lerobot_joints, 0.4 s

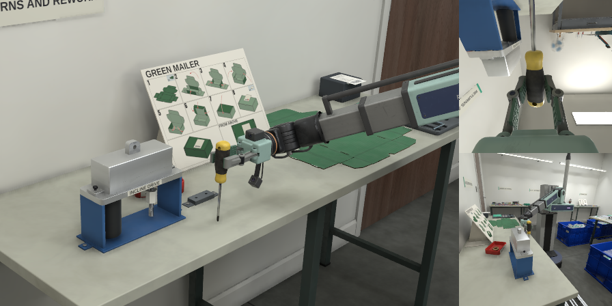R joints 63 66 87 87 102 -64 -117, 544 -519 940, 100 -2 0, 2 100 0, 32. Torso joints 704. Camera 1678 520 1581, -69 -62 -38, -68 73 5
{"j1.pos": 62.6, "j2.pos": 66.2, "j3.pos": 86.9, "j4.pos": 86.9, "j5.pos": 102.4, "j6.pos": -64.1, "j7.pos": -116.6, "grip.pos": 34, "t1.pos": 704.4}

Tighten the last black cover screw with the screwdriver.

{"j1.pos": 62.0, "j2.pos": 74.7, "j3.pos": 73.2, "j4.pos": 73.2, "j5.pos": 67.7, "j6.pos": -57.6, "j7.pos": -91.7, "grip.pos": 29, "t1.pos": 703.6}
